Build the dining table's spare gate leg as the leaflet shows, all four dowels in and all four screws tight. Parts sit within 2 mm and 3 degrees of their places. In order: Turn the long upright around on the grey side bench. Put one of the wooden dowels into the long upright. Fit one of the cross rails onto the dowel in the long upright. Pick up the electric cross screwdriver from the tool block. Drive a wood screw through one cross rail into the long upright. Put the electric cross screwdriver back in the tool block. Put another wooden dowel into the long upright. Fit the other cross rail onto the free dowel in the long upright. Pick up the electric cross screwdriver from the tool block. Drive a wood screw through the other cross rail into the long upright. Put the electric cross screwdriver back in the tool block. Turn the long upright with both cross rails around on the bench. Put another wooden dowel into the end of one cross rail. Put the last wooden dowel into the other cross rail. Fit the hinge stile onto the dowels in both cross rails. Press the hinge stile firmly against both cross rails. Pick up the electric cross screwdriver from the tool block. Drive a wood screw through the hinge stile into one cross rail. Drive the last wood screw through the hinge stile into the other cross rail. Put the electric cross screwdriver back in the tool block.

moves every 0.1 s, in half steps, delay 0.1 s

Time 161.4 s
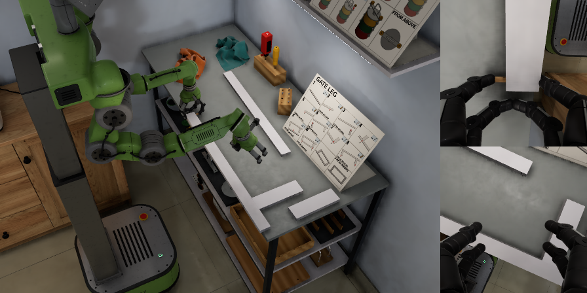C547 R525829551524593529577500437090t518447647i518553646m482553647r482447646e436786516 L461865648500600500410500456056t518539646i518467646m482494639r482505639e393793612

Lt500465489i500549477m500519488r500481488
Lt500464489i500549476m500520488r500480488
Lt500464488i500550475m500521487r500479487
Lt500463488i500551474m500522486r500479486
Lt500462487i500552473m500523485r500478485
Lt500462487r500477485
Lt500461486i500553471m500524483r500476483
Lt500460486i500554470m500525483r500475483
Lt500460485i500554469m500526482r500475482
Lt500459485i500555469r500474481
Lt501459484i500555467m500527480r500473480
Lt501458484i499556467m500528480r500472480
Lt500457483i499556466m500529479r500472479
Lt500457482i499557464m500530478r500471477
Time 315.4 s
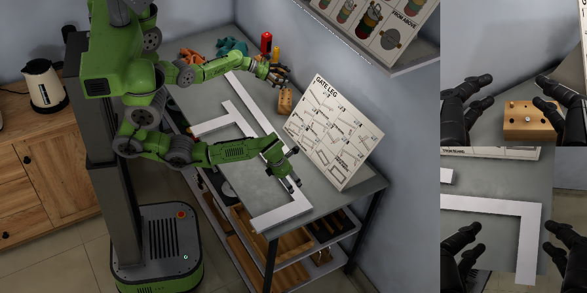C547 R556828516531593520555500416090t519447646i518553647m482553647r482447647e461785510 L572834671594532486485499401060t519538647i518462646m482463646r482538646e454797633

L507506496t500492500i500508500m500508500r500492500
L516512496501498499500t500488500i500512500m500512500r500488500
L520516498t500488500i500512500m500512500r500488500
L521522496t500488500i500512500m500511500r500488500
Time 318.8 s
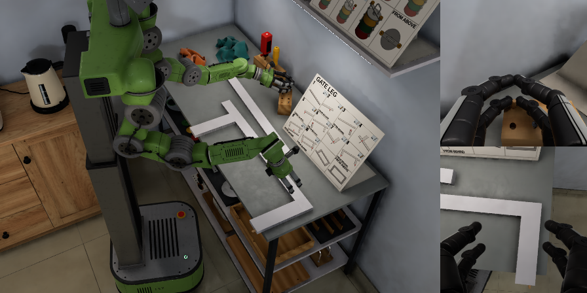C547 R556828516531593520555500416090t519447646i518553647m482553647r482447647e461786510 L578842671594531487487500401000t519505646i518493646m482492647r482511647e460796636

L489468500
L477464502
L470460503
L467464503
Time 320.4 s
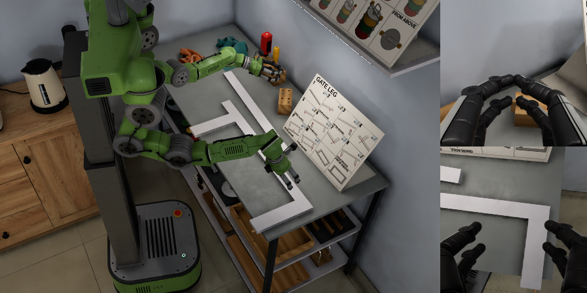C547 R552830527529593523560500420090t519447646i518553647m482553647r482447647e455786516 L557831684594532494493501400000t519505646i518493646m482492647r482511647e439796638

B449527563
B446529567
R499500499 B448527565
B454524558
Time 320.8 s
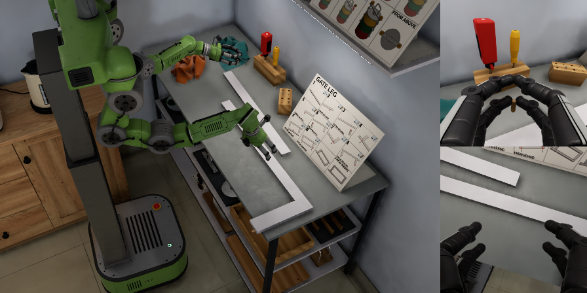C547 R532828559526593526572499431090t519447646i518553647m482553647r482447647e443786529 L511831714595531509510500400000t519505646i518493646m482492647r482511647e410796647

B463520547
B475514532
B489506515
hold
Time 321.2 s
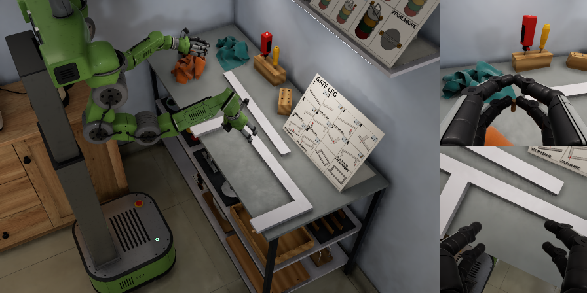C547 R516828578523593529580499440090t519447646i518553647m482553647r482447647e431786540 L476830730593531521522500402000t519505646i518493646m482492647r482511647e381796652

hold
hold
hold
hold
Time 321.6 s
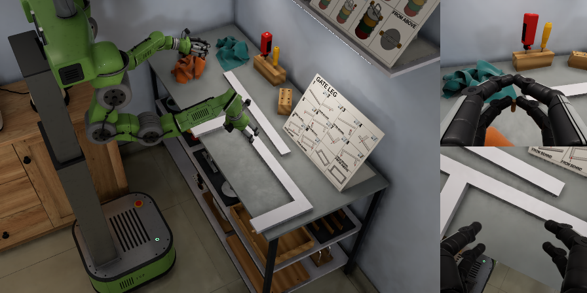C547 R518829579522593530580500440090t519447646i518553647m482553647r482447647e430786540 L478831730592532521522500402000t519505646i518493646m482492647r482511647e380796652

hold
hold
hold
hold
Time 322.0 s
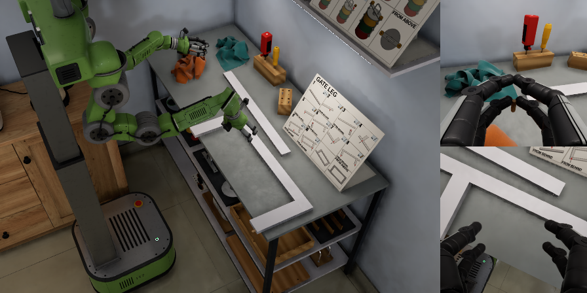C547 R517828579523593530580499440090t519447646i518553647m482553647r482447647e430786540 L477831730593532521522500402000t519505646i518493646m482492647r482511647e380796652

hold
hold
hold
R487506521497506503500 L496498479506508503500
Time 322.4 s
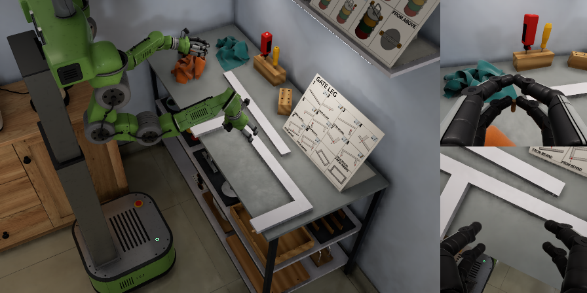C547 R517828579523593530580500440090t519447646i518553647m482553647r482447647e430786540 L477831730593532521522500402000t519505646i518493646m482492647r482511647e380796652

R477518546494512508500 L500502456511518506500
R468528568491518511500 L504506436517528509500
R462534582488522514500 L505506424521536511500
R454538595487524515500 L506504412525540512500
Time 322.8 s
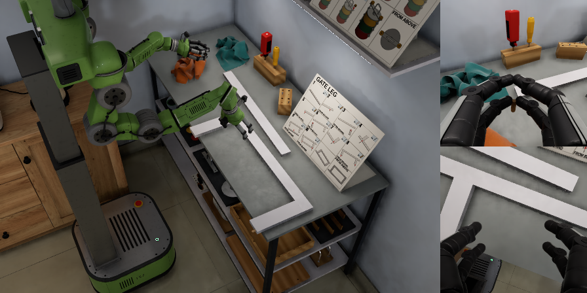C547 R512833589519595523574501433090t519447646i518553647m482553647r482447647e430785543 L478832720593535511507510401000t519505646i518493646m482492647r482511647e379797649

R453538599488524517500 L505504408526540514500
R453538599488526517500 L503506410525540512500
R453538599488526517500 L500508409525542512500
R456538596488524517500 L495506412527542511500
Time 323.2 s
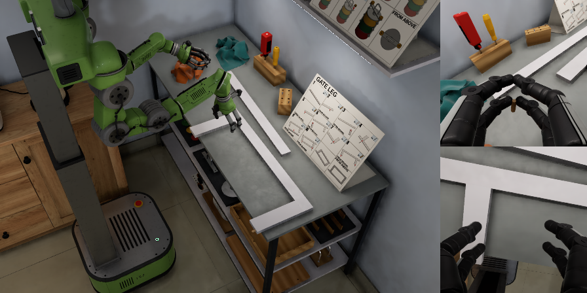C547 R501843612509599508558501419090t519447646i518553647m482553647r482447647e436782557 L479834699589545490475530408000t519505646i518493646m482492647r482511647e377798643

R459536591490524515500 L492506412527544511500
R465528574491520511500 L489506415525544509500
R471522557494516508500 L486506415525542509500
R483510529 L485504413525542509500
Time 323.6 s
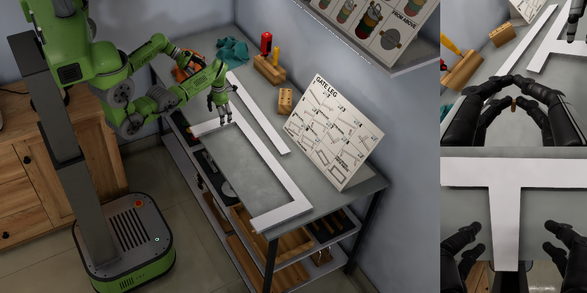C547 R493850628501600499545499411090t519447646i518553647m482553647r482447647e441777571 L477836681580555474447543427000t519505646i518493646m482492647r482511647e376798638

R494502508 L485504413525542509500
L482504416527542508500
L479506419527544508500
L476506421525544507500
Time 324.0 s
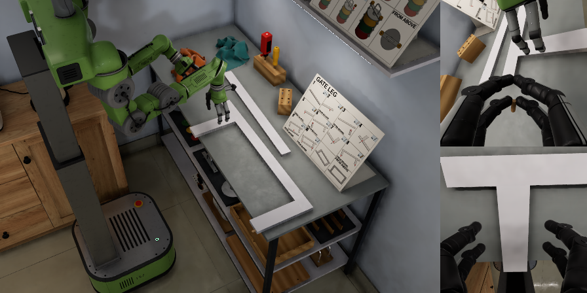C547 R493850630500600500544500410090t519447646i518553647m482553647r482447647e442777572 L473837663567565464426550455000t519505646i518493646m482492647r482511647e374798633

L473506424525544507500
L473506427525544507500
L473506427525544507500
L471506428525544507500
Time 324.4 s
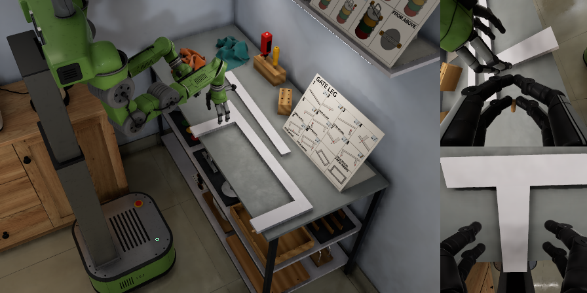C547 R493850630500600500544500410090t519447646i518553647m482553647r482447647e442777572 L467839648552575459415552489000t519505646i518493646m482492647r482511647e372797629

L468506431525542507500
L467506435525542504500
L467506438525542504500
L468506439524542505500
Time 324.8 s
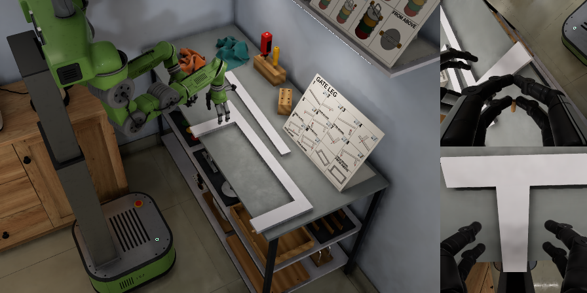C547 R493850630500600500544500410090t519447646i518553647m482553647r482447647e442777572 L461841636538583461415549521000t519505646i518493646m482492647r482511647e369797625

L467506441524542505500
L467508444524542505500
L466508446525542504500
L466506449525542504500
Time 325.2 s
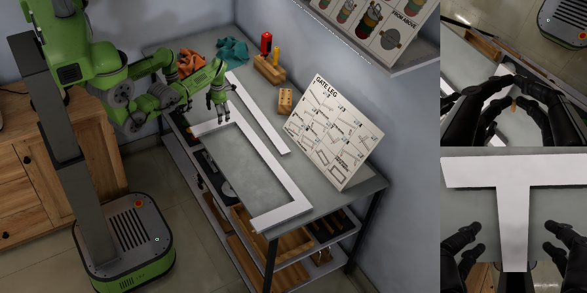C547 R493850630500600500544500410090t519447646i518553647m482553647r482447647e442777572 L453843623523592469427538557000t519505646i518493646m482492647r482511647e365797622

L466506449525542504500
L466508452523540504500
L468508456523538504500
L473506462520532504500
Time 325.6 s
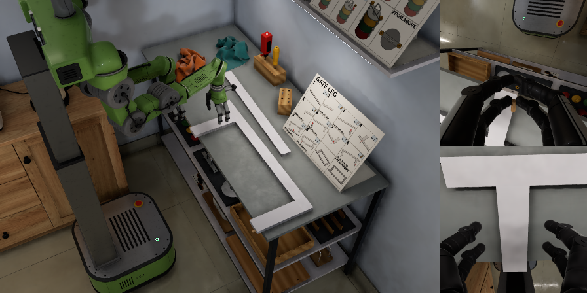C547 R493850630500600500544500410090t519447646i518553647m482553647r482447647e442777572 L447844615514597479444526579000t519505646i518493646m482492647r482511647e362797621

L480504472514524503500
L488502484507514502500
hold
hold
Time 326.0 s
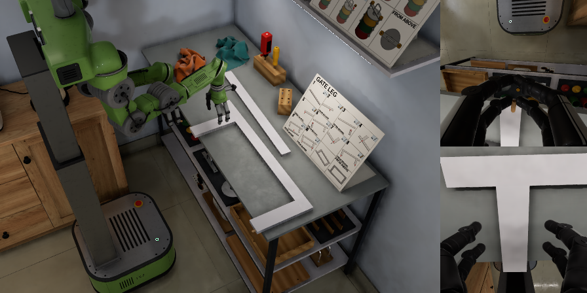C547 R493850630500600500544500410090t519447646i518553647m482553647r482447647e442777572 L443845610510599486456517588000t519505646i518493646m482492647r482511647e361797621

hold
R499512499t500504500i500496500m500496500r500504500 L501508499
R500526500t500514500i500485500m500486500r500515500 L503520500
R501536499t500504500i500499500m500499500r500502500 L506530500
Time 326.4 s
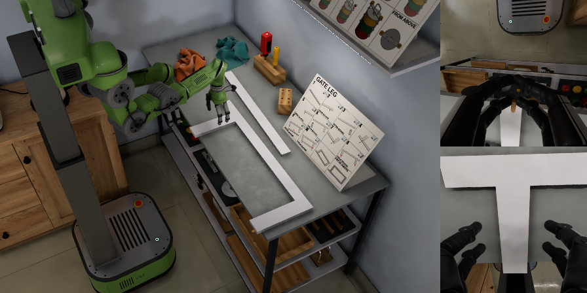C547 R493853630500600500544500410081t519452646i518548647m482548647r482452647e442778573 L443847610510598486456517588000t519505646i518493646m482492647r482511647e361798621

R503540500500500500500t500507500i500490500m500491500r500510500e508520506 L507534502e503504500
R501544499t500495500i500505500m500504500r500495500 L508540503
R500540500 L508542503
R499530499 L508540503
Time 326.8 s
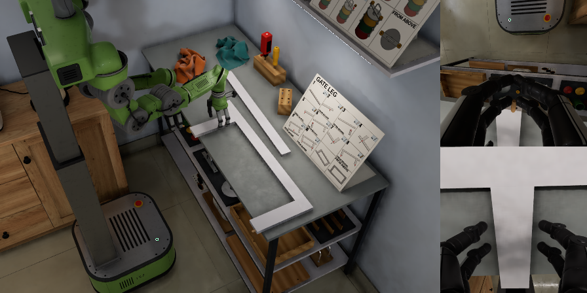C547 R493862630500600499544500410078t519453647i518546647m482546647r482454647e444781574 L446856611509598485456517588000t519505646i518493646m482492647r482511647e363799621

R499520499t500503500i500497499m500497499r500504499 L506538503
R499510499t500510500i500489499m500490499r500511499 L504530502
Rt500513500i500489500m500489500r500512500 L503524500
Rt500512500i500488500m500488500r500512500 L503512500
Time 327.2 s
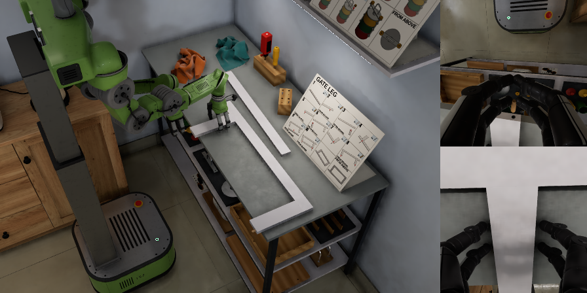C547 R494865630500600500544500410064t519460647i518540646m482540646r482461646e444782574 L447863612510598485456517588000t519505646i518493646m482492647r482511647e364801621

Rt500505500i500491500r500509500 L500504500
Rt500522494i500466490m500466490r500534490
Rt500541482i500444470m500444470r500556470
Rt500551472i500434453m500435454r500566453
hold
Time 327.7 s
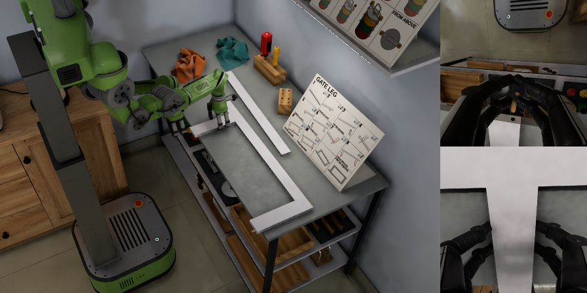C547 R493865630500600500545500410053t519466646i518534646m482534646r482466645e444782574 L447863612510598485456517588000t519505646i518493646m482492647r482511647e364802621

Ri500436455r500564455
Rt499549474m500436457
Ri500436456r500564456
L500498500
L507500502
L513500505
R499498499 L517500506
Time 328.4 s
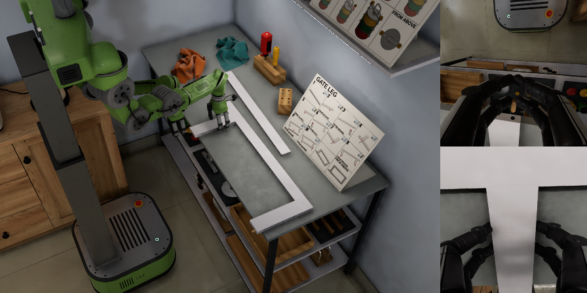C547 R493865630500600500544500410053t518466646i518534646m482534646r482466645e444782574 L448863612510598485456517588000t519505646i518493646m482492647r482511647e365802621

L517500506
L511500503
L507498502
L506500503
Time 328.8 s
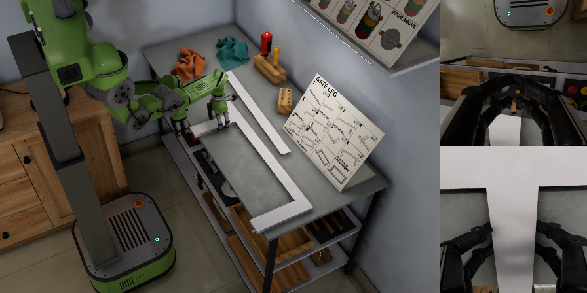C547 R493865630500600500544500410053t518466646i518534646m482534646r482466645e444782574 L451864613510598485456517588000t519505646i518493646m482492647r482511647e368802621

L507500504
L507500504
L507500502
L506500500
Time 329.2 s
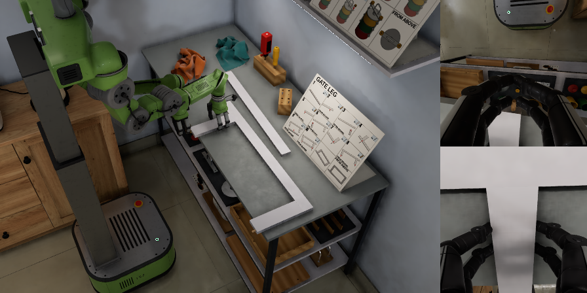C547 R493865630500600500544500410053t518466646i518534646m482534646r482466645e444782574 L453864614510598485456517588000t519505646i518493646m482492647r482511647e369802621

L503500500
L501498501
hold
hold
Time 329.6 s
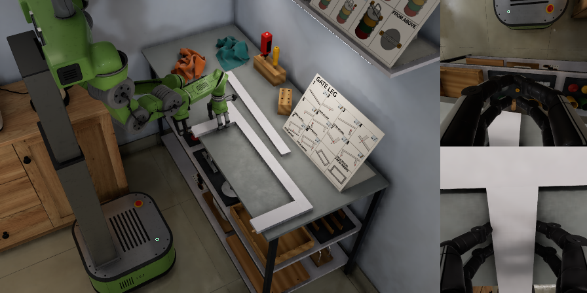C547 R494865630500600500544500410053t518466646i518534646m482534646r482466645e444782574 L453864615510598485456517588000t519505646i518493646m482492647r482511647e370802621

hold
Lt500498498i500504497m500508496r500492496
Lt500504499i500497499m500500498r500499498
Lt500511500i500490500m500492499r500506499
Lt500512501i500488501m500490500r500508500
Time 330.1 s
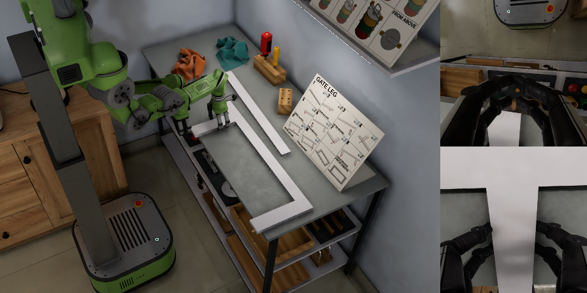C547 R494865630500600500544500410053t518466646i518534646m482534646r482466645e444782574 L453864615510598485456517588000t519508645i518492645m482491646r482511646e370802621

Lm500489501r500508501
Li500495501m500494501r500505501
Lm500498500r500502500
hold
